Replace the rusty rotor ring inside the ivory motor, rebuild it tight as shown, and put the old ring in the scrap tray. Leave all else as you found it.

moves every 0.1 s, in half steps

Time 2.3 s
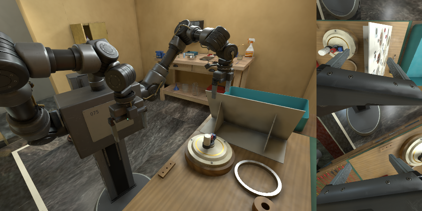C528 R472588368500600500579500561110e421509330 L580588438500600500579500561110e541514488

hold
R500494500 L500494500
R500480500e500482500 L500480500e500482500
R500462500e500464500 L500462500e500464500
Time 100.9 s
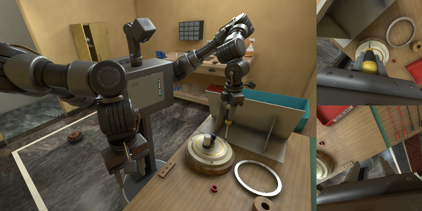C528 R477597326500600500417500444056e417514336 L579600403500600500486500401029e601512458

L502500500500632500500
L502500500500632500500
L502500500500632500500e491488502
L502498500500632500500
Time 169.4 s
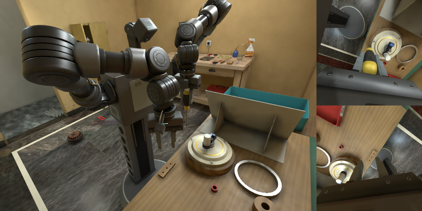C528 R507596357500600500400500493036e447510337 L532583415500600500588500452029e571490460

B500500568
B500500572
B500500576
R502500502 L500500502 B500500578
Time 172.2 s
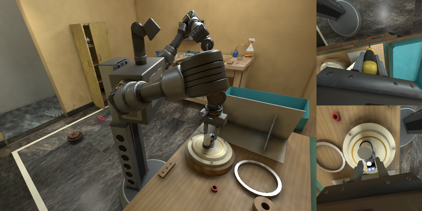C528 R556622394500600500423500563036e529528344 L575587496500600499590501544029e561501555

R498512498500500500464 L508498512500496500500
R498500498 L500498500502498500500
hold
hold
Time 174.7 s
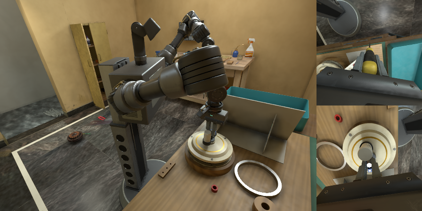C528 R556617394500600500423500563014e528525344 L576587496499600500589500545029e561501556

R498468502
R498448500
R505432485
R514436466e464466488
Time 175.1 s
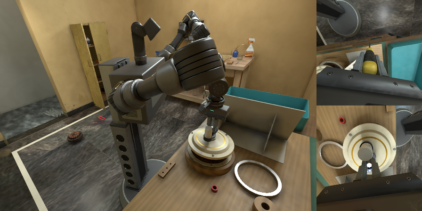C528 R557609392499600500423499563014e525522344 L576587496499600500589500545029e561501556

R528454437e458466485
R538478414e464480480
R543492399498500498500e471496473
R545494399e479508473
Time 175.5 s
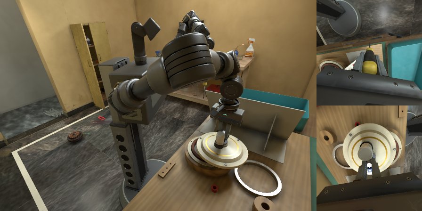C528 R564606375500600500422500563014e518519339 L576587496499600500589500545029e561501556

R545492401e486510479
R542492403e491510486
R542492403e496508491
R542492403e503508497
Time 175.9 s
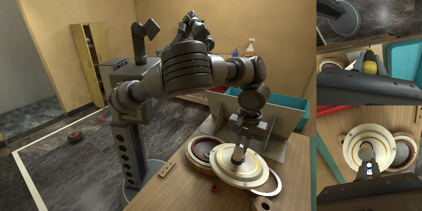C528 R573607356499600500422499563014e516522336 L576587496499600500589500545029e561501556

R545492401e510508502
R545492401
R544494403
R541496409
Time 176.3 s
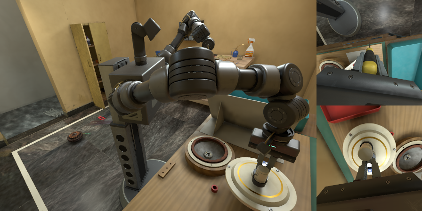C528 R582609335500600501422499563014e520525336 L576587496499600500589500545029e561501556

R532510431
R519522461
R507516487
hold
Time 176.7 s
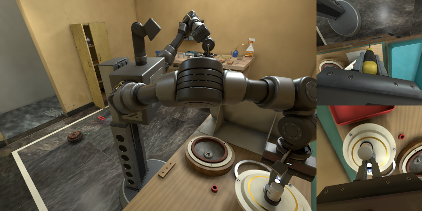C528 R586614327500600500422500563014e524530337 L576587495499600500589500545029e561501556

R497486505
hold
hold
hold
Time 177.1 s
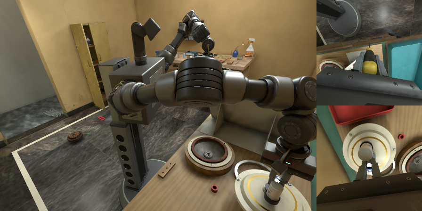C528 R585614327500600500422500563014e524530337 L576587496499600500589500545029e561501556

hold
R499486504
hold
hold
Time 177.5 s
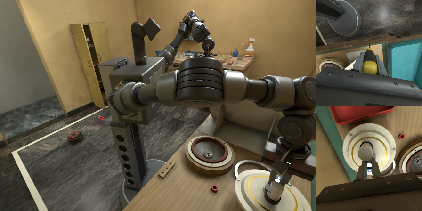C528 R586614328500600500422500563014e524530337 L576587496499600500589500545029e561501556

R497486503
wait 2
R497496503
R495506503
R495514503
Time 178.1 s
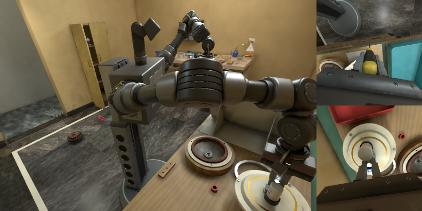C528 R586615328500600500422500563014e524531337 L576587496499600500589500545029e561501556

R496512501
R498504502 L497498503
hold
hold
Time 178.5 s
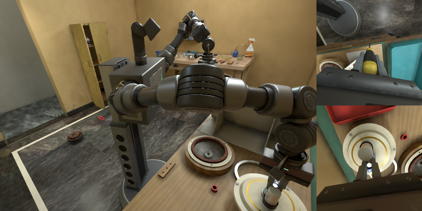C528 R585619327500600500422500563014e525533336 L576587496499600500589500545029e561501556

hold
hold
hold
R497494503
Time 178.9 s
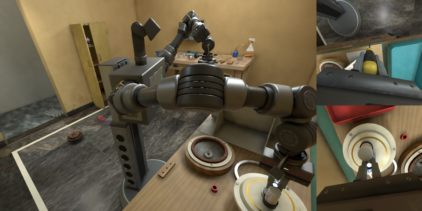C528 R585619327500600500422500563014e525533336 L576587496499600500589500545029e561501556

R497504503
R497510503
R498508502
R498500502
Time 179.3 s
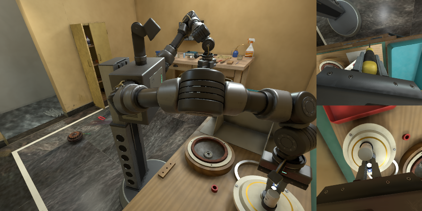C528 R586623327500600500422500563014e525536335 L576587496499600500589500545029e561501556

R497502503500500500524
hold
hold
hold
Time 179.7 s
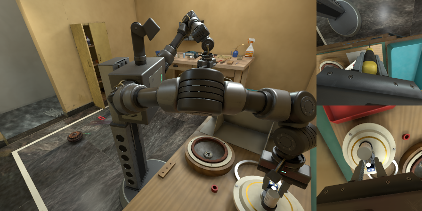C528 R585623328500600500422501563037e525536335 L575587496500600500589500545029e561501556

hold
hold
hold
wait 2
R498500500
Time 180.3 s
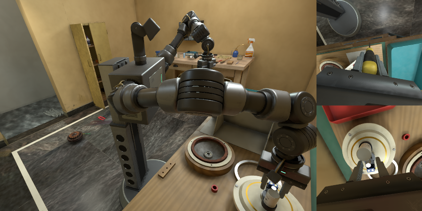C528 R585623328500600500422500563038e525536335 L576587496500600500589500545029e561501556

R498480500500500500496
R500442500
R495422521500486500500
R485432558500462500500
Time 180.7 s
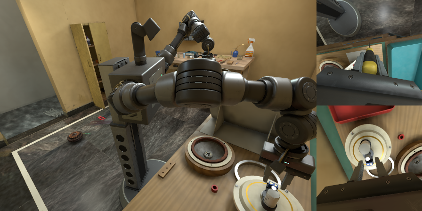C528 R585613330500600500419500558034e524531337 L576587496499600500589500545029e561501556

R477462595500442502500
R472490615500434502500
R471510623500434502500
R470516626502432500500
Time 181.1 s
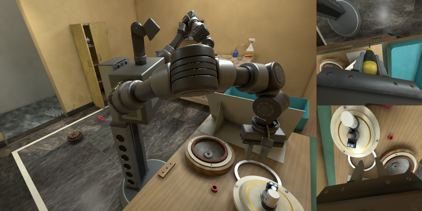C528 R580611352500600499402500519034e521524338 L576587496499600500589500545029e561501556

R469516630502432500500e513484525
R469516630502432500500e521484535
R469514628500432500500e527486543
R471516631502432500500e534490551
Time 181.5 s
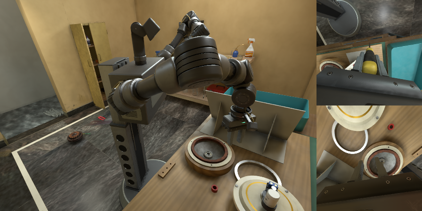C528 R574614378500600499404500472034e525521344 L575587496500600500589500545029e561501556

R469516628502432500500
R470518626502434502500
R471530623500432502500
R473552611500434500500
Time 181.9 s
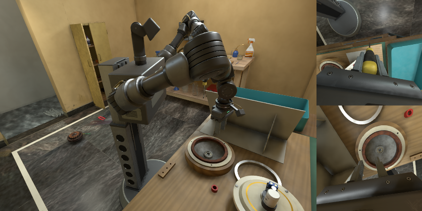C528 R568619402500600499426499432034e533521357 L575587496500600500589500545029e561501556

R479576585502440500500e551538558
R489592551502452500500e546554541
R496590520502468500500e538558523
R497572503
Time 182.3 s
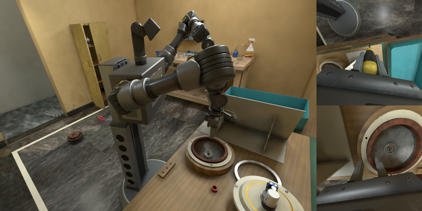C528 R566636412500600500449499414034e543530366 L576587496500600500589500545029e561501556

R498544500
R500520500
R500504502500500500466
R500500500
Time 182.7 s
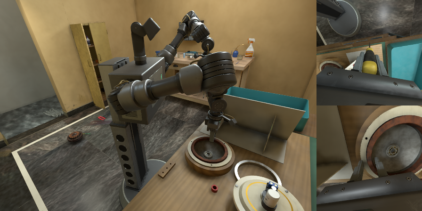C528 R566640412500600500450500413028e545534366 L576587496500600500589500545029e561501556

hold
hold
hold
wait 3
R500486500507500495500
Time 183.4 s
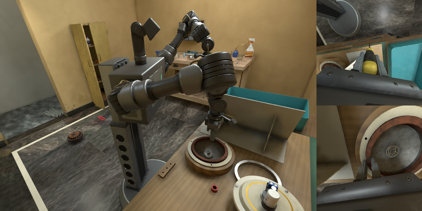C528 R566640412500600500450500413013e545534366 L576587496500600500589500545029e561501556

R500474500514500491500
R498456498526502485500
R495444495531502482500
R490436488537500480500
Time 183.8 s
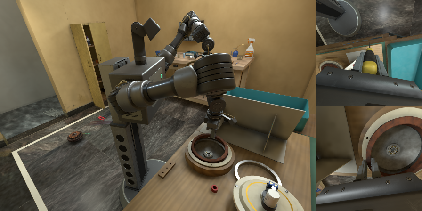C528 R566633411509599515450517415013e537532353 L576587496499600500589500545029e561501556

R487434483540500478500
R487434477540500478500e400512377
R485436474540500478500e392520386
R482438471540500478500
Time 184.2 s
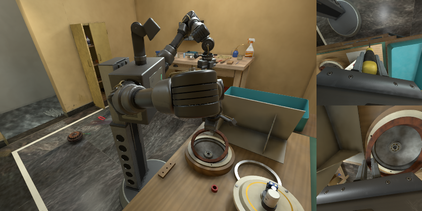C528 R564620407524588540456547424013e518535329 L576587496499600500589500545029e561501556

R479440467542500477500
R476444462542500477500
R477448458540500478500
R476450460537500480500
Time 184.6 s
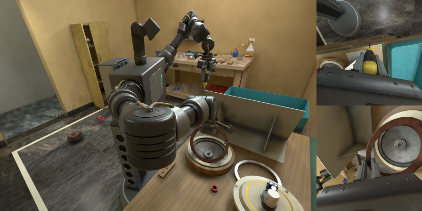C528 R559610400537568563466573441013e493547311 L576587496499600500589500545029e561501556

R479450465531500482500
R486446480519500490500
R495444495
R501460504
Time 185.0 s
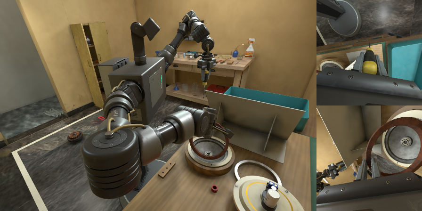C528 R556600395542555572472584453013e478552306 L575587496500600500589500545029e561501556

R501480504
Re500492502
hold
R498498498
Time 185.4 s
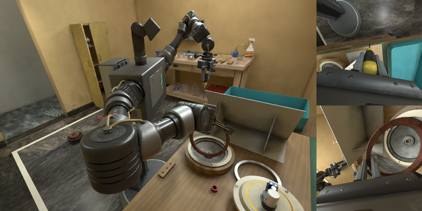C528 R557598396542555572472584453013e478551306 L576587496499600500589500545029e561501556

R500498500500500500500
hold
hold
R490496463
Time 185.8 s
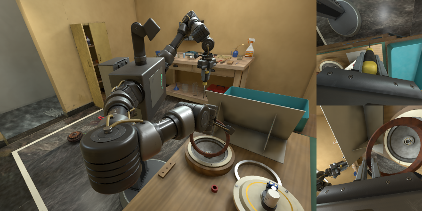C528 R557598396542555572472584453013e478551306 L576587496499600500589500545029e561501556

R480494426
R472492395
R468492386
R470494385
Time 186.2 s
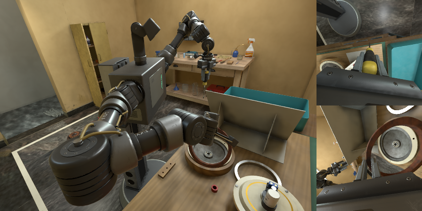C528 R552597378542555572472584453013e463556304 L575587496500600500589500545029e561501556

R472494385e427520498
R474494386500502500500e442516503
R477494382500508500500e446518502
R482496379498522502500e446520504
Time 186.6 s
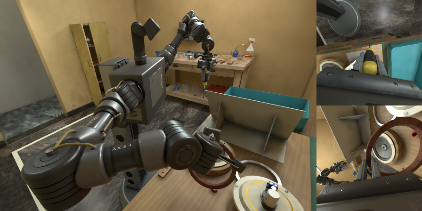C528 R547597356543555572471584453013e450560304 L576587496499600500589500545029e561501556

R489496377495536503500
R492496377495544503500
R495498376495546503500
R500498373498546502500
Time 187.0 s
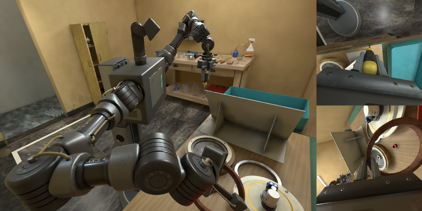C528 R545597331559558556458582460013e440564306 L576587496500600500589500545029e561501556

R504498374498546502500
R506498372500548500500
R506498372500548498500
R506496372501548496500
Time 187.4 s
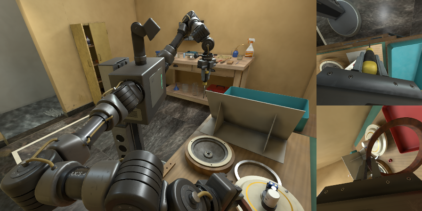C528 R546597307574557535448582475013e436567307 L576587496500600500589500545029e561501556

R505500374501546496500
R504524392501536496500
R503550415501526496500
R501566451500516498500
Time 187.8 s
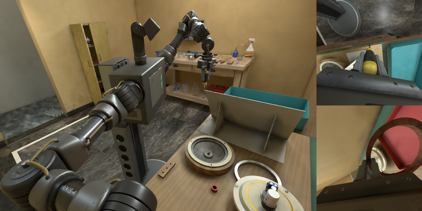C528 R546602285582555517447584489013e435568307 L576587496500600500589500545029e561501556

R498564481
R498554498
R502544502499500504500
R519536506496500520500
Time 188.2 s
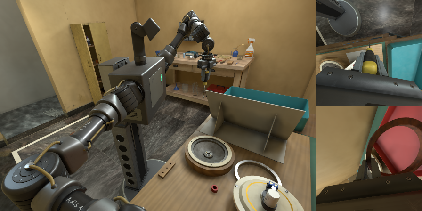C528 R547614282583555514446584491013e435569307 L575587496500600500589500545029e561501556

R537538510494500536500
R549544511491500549500e613444482
R551554509490500555500e638438488
R548558507489502557500
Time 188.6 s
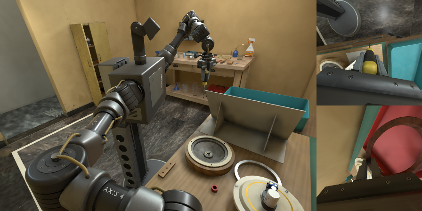C528 R555623284563577511424564487013e455560304 L576587496500600500589500545029e562501556

R541566509489500557500
R533570509489500557500
R525570506488500555500
R516570503489500551500e657512549
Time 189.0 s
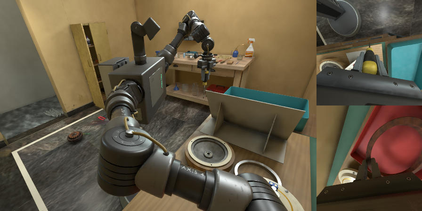C528 R562636285529596505406529484013e488554308 L576587496500600500589500545029e562501556

R510564502490500545500e643530556
R503552503494500536500e617536555
R502538502494500527500e590530547
R500520502e547520529
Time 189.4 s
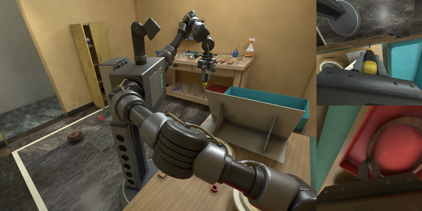C528 R564647285502600501402502483013e512560318 L576587496500600500589500545029e561501556

R498508502499500506513e518506510
hold
hold
hold
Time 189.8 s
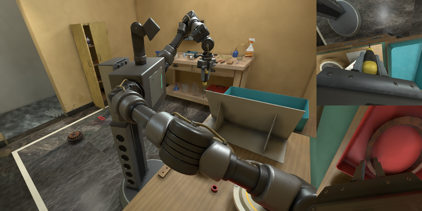C528 R563648286500600500402500483026e514560320 L575587496500600500589500545029e561501556

hold
hold
R500500500
hold
